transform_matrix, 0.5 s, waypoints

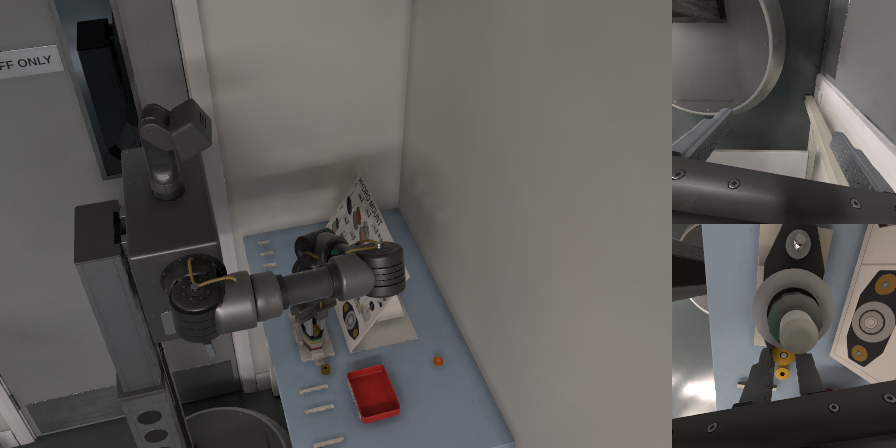R 338 -47 943, 0 0 -100, 94 35 0, 23. L 71 274 588, 9 0 -100, 21 98 2, 110. Camera 113 -1164 2381, 18 71 -68, 97 -26 -1
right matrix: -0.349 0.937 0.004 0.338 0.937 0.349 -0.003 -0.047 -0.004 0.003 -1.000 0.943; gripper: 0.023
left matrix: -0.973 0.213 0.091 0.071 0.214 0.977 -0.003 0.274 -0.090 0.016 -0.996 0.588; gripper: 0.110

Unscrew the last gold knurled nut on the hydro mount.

right matrix: -0.132 0.991 -0.001 0.337 0.991 0.132 0.000 -0.045 0.000 -0.001 -1.000 0.943; gripper: 0.038
left matrix: -0.973 0.214 0.091 0.071 0.214 0.977 -0.004 0.275 -0.090 0.016 -0.996 0.588
